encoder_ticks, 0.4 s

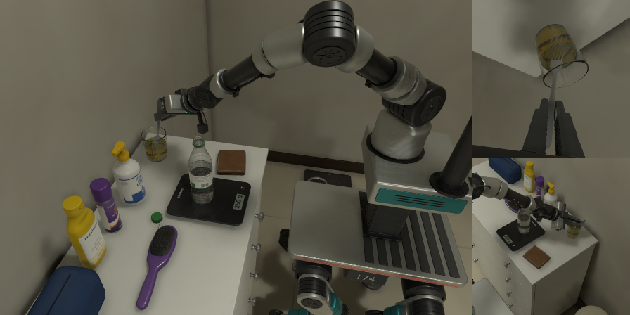R joints -38 51 -43 98 37 -4 35, 734 -17 137, 73 -32 -60, 61 70 37, 11. Torso joints 194. Camera 311 866 772, 15 -75 -65, -98 -20 1
1611,2629,1560,3164,2465,2006,2446,11,194

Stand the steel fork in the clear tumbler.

1612,2630,1561,3164,2465,2005,2446,50,194
